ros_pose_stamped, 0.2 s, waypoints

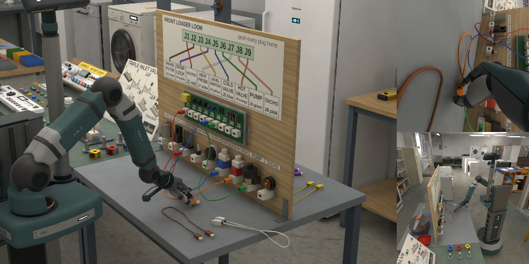R 89 612 16, 52 47 -72, -67 74 0, 14, tips 15 26 124, 15 67 125, 6 44 74. Base. Camera 1567 -770 995, -68 65 -33, 69 72 -1
pose: {position: {x: 0.0894, y: 0.6119, z: 0.0161}, orientation: {x: -0.332, y: 0.865, z: 0.134, w: 0.351}}
gripper: {position: 0.0144}
thumb: {thumb_x: 0.0148, thumb_y: 0.0261, thumb_z: 0.1242}
index: {index_x: 0.0152, index_y: 0.0674, index_z: 0.1254}
middle: {middle_x: 0.0064, middle_y: 0.0435, middle_z: 0.0741}
base: {forward: 0.0000, left: 0.0000, turn_left: 0.000}

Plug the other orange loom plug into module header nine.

gripper: {position: 0.0092}
thumb: {thumb_x: 0.0148, thumb_y: 0.0301, thumb_z: 0.1242}
index: {index_x: 0.0152, index_y: 0.0624, index_z: 0.1254}
middle: {middle_x: 0.0064, middle_y: 0.0436, middle_z: 0.0738}
